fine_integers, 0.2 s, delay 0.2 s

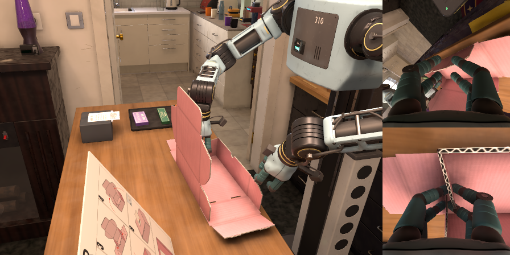R 429 -49 23, 5 1 -100, -9 100 0, 0, tips 19 2 125, 19 16 128, -19 7 126, -19 -7 126. L 311 208 101, 2 -59 -80, 64 63 -45, 17, tips 19 17 131, 19 -17 131, -19 -17 131, -19 17 131. Base. Camera 660 804 570, -21 -87 -45, -97 23 1
42866,-4857,2288,-1336,30856,55,0,1880,238,12514,1857,1577,12838,-1857,727,12636,-1857,-667,12615,31122,20801,10065,9363,26204,-8543,1744,1850,1694,13078,1857,-1670,13148,-1857,-1683,13124,-1857,1676,13116,0,0,0

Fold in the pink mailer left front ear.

42903,-4898,2003,-1312,30884,4,0,1935,1930,11195,1857,-158,12187,-1857,-440,12043,-1857,442,12046,28825,25293,8023,504,28751,-10784,1734,1854,1657,13059,1857,-1666,13153,-1857,-1674,13129,-1857,1685,13111,2,-2,-4
